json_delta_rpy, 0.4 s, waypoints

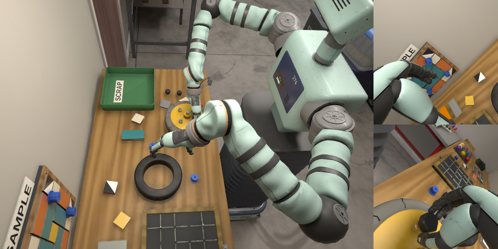R 361 -56 1006, 0 -1 -100, -4 100 -1, 32, tips 13 17 104, 20 62 106, 5 62 105. L 487 277 1311, 0 0 -100, -100 0 0, 81, tips 13 10 103, 20 -89 104, 5 -89 105. Base. Camera 523 581 1898, -11 -55 -83, -99 7 9

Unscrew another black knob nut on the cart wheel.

{"right": {"position": {"x": -4.0, "y": 2.5, "z": -0.1}, "rotation": {"roll": -0.1, "pitch": 0.5, "yaw": -26.7}, "thumb": {"thumb_x": 0.0, "thumb_y": -0.5, "thumb_z": 0.6}, "index": {"index_x": 0.1, "index_y": -0.1, "index_z": -0.2}, "middle": {"middle_x": 0.0, "middle_y": -0.5, "middle_z": 0.1}}, "left": {"position": {"x": 0.8, "y": 2.1, "z": -0.6}, "rotation": {"roll": 0.0, "pitch": -0.1, "yaw": 0.0}}, "base": {"forward": -0.1, "left": 0.0, "turn_left": 0.0}}
